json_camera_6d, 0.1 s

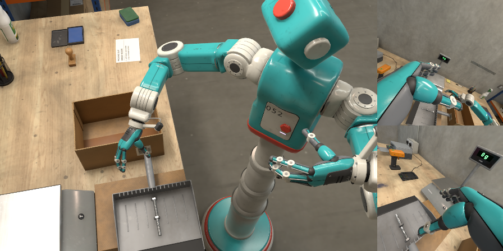R -138 95 878, 23 88 43, -80 42 -43, 63, tips 10 -8 81, 14 69 82, 3 70 83, -8 70 80, -19 69 68. L 159 33 525, -64 -53 55, 76 -56 34, 63, tips 10 8 81, 14 -69 82, 3 -70 83, -8 -70 80, -19 -69 68. Camera 1958, 1 -57 -82
{"right": {"position": [-0.138, 0.095, 0.878], "rotation": [0.554, 0.244, -0.796, -0.801, 0.417, -0.429], "gripper": 0.063, "thumb": [0.010, -0.008, 0.081], "index": [0.014, 0.069, 0.082], "middle": [0.003, 0.070, 0.083], "ring": [-0.008, 0.070, 0.080], "little": [-0.019, 0.069, 0.068]}, "left": {"position": [0.159, 0.033, 0.525], "rotation": [-0.124, -0.639, -0.760, 0.756, -0.556, 0.345], "gripper": 0.063, "thumb": [0.010, 0.008, 0.081], "index": [0.014, -0.069, 0.082], "middle": [0.003, -0.070, 0.083], "ring": [-0.008, -0.070, 0.080], "little": [-0.019, -0.069, 0.068]}}

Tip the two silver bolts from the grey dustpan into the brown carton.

{"right": {"position": [-0.135, 0.117, 0.943], "rotation": [0.566, 0.278, -0.776, -0.789, 0.453, -0.414], "gripper": 0.063, "thumb": [0.010, -0.008, 0.081], "index": [0.014, 0.069, 0.082], "middle": [0.003, 0.070, 0.083], "ring": [-0.008, 0.070, 0.080], "little": [-0.019, 0.069, 0.068]}, "left": {"position": [0.159, 0.033, 0.525], "rotation": [-0.122, -0.639, -0.760, 0.756, -0.556, 0.346], "gripper": 0.063, "thumb": [0.010, 0.008, 0.081], "index": [0.014, -0.069, 0.082], "middle": [0.003, -0.070, 0.083], "ring": [-0.008, -0.070, 0.080], "little": [-0.019, -0.069, 0.068]}}
